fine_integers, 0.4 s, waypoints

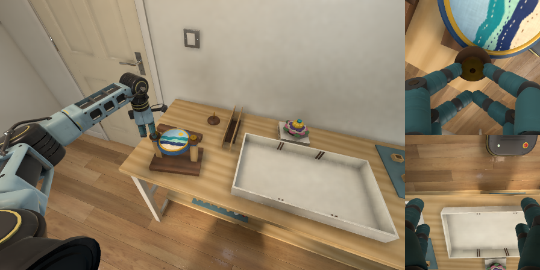R 308 -360 370, 0 0 -100, 0 100 0, 112, tips 19 -66 131, 19 66 131, -19 66 131, -19 -66 131. L 520 404 179, 0 0 -100, -82 -58 0, 21, tips 19 18 130, 19 -19 131, -19 -6 126, -19 6 127. Base. Head 20 46. Camera 129 28 681, 65 24 -72, 34 -94 0
30810,-35994,37039,14,-31395,-14,11170,1857,-6585,13116,1857,6570,13121,-1857,6570,13121,-1857,-6569,13121,52013,40444,17870,27865,-14437,-54,2063,1856,1833,13036,1857,-1850,13078,-1857,-611,12643,-1857,603,12660,0,0,0,3497,7982

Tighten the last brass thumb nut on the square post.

30799,-36001,37041,12,-31400,-21,11170,1858,-6583,13117,1857,6567,13123,-1857,6567,13123,-1857,-6567,13123,52753,40746,17974,24038,-20266,-8,619,1844,623,12628,1857,116,12288,-1857,8,12362,-1857,-20,12377,-9,6,1,3480,7986
